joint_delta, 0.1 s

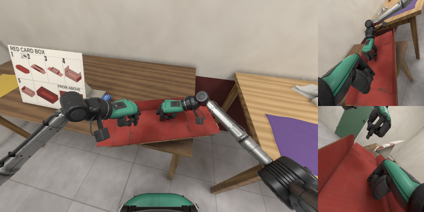R joints 34 26 -36 85 90 -65 -68, 479 -12 813, 2 39 -92, 5 92 39, 0, tips 21 44 80, 17 48 125, 6 43 75, -10 40 66, -23 39 60. L joints 17 47 -23 134 55 -68 -2, 391 95 909, 8 -11 -99, -62 78 -13, 0, tips 21 -44 80, 17 -47 124, 6 -43 74, -10 -40 66, -22 -39 60. Torso joints 256. Base. Head 0 42. Camera 129 0 1307, 66 0 -75, 0 -100 0

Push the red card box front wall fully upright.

R498499495489494500493500t500500500i501491497m500500500r500500500l500500501 L466531509526561528430500t501500501i500499501m500500500r500500500l500500500 B500500500 E499500
